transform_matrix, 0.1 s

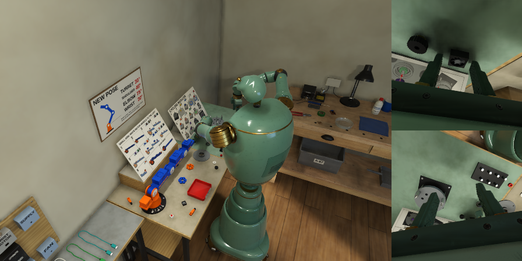R 436 -240 248, 1 1 -100, -89 45 0, 65. L 569 50 23, 34 29 -89, -65 76 1, 48. Base. Camera -744 947 1354, 65 -45 -62, -57 -82 -1
right matrix: -0.452 -0.892 0.006 0.436 -0.892 0.452 0.011 -0.240 -0.013 0.000 -1.000 0.248; gripper: 0.065
left matrix: -0.686 -0.645 0.337 0.569 -0.574 0.764 0.295 0.050 -0.448 0.009 -0.894 0.023; gripper: 0.048
base: 0.000 0.000 0.000

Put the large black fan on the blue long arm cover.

right matrix: -0.451 -0.892 0.006 0.436 -0.892 0.452 0.010 -0.240 -0.012 -0.001 -1.000 0.248
left matrix: -0.685 -0.645 0.338 0.569 -0.574 0.764 0.295 0.050 -0.448 0.008 -0.894 0.023; gripper: 0.008
